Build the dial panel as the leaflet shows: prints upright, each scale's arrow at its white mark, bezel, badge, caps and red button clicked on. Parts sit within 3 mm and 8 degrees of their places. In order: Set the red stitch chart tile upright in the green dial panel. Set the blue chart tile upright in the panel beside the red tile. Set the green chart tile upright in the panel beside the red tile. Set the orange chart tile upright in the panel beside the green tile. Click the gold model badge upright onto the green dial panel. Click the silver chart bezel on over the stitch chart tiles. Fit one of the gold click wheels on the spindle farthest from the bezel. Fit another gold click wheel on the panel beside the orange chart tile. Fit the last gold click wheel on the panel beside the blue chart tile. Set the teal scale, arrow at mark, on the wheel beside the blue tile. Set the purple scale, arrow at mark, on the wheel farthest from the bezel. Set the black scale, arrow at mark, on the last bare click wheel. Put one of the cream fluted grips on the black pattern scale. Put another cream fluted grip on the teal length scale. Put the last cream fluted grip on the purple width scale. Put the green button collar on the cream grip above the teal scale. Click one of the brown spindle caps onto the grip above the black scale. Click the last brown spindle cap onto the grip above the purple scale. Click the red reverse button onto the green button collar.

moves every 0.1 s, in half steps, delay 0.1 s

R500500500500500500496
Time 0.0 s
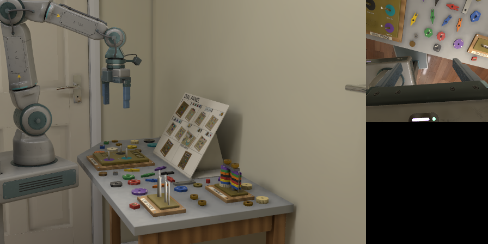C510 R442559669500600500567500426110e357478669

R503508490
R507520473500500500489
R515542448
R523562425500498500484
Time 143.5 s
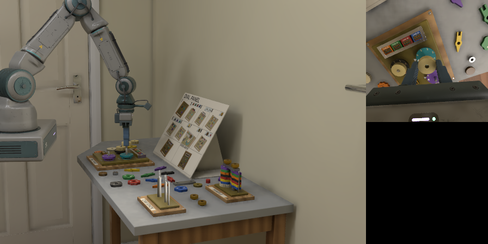C510 R445606722500600500506500400038e400472723

R500500500
hold
hold
hold
hold
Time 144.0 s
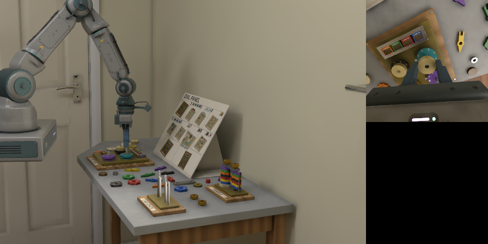C510 R445606722500600500506500400038e400472723

hold
R502498500
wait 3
R500504500
R498508498
R498510498
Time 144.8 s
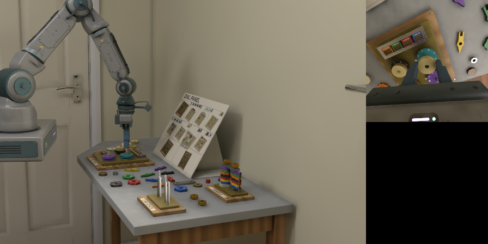C510 R446607722500600500506500400038e400473723

R498508498
R500508500
R500510500
R500514500
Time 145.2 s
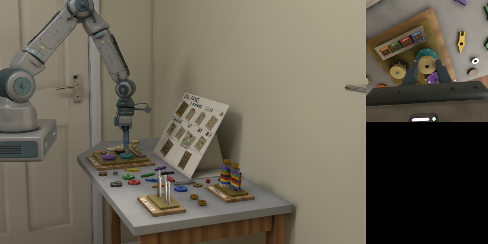C510 R445609722500600500506500400038e402474723

R500520500
R500524500
R500524500
R500518500
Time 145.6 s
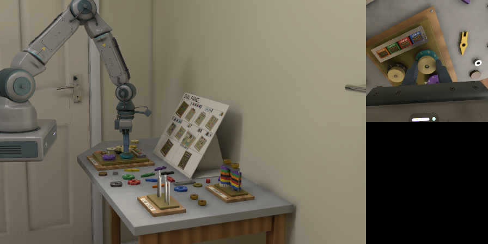C510 R445613722500600500506500400038e405476723

R500510500
R500504500
hold
hold
R500504498500500500510
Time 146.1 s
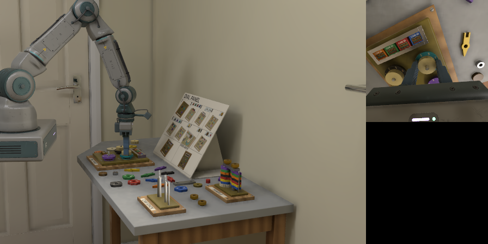C510 R445614722500600500506500400038e406477723

hold
hold
hold
hold
hold
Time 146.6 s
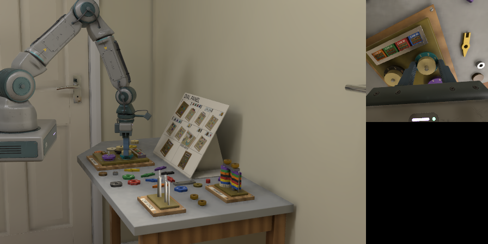C510 R445615722500600500507500400048e406477723

R500476502
R499452512
R501436550
R499442593500500500503
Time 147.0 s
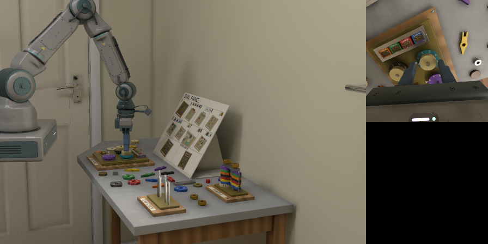C510 R445607726500600500506500400048e400473724

R501466627
R500492639e459530574
R500516643e472550581
R500526645500500500504
